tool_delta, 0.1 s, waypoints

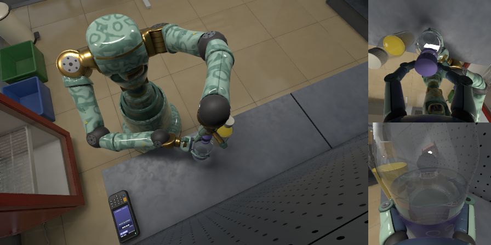R 81 640 167, 98 2 -19, -19 0 -98, 46, tips 0 -30 96, 0 27 97. L 60 521 170, 0 100 0, -85 0 -52, 23, tips 0 13 93, 0 -21 95. Camera 750, 0 92 38, 100 0 0

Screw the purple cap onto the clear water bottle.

R501499499500500500484t500538486i500450472 L500500501500500501485t500471480i500547450
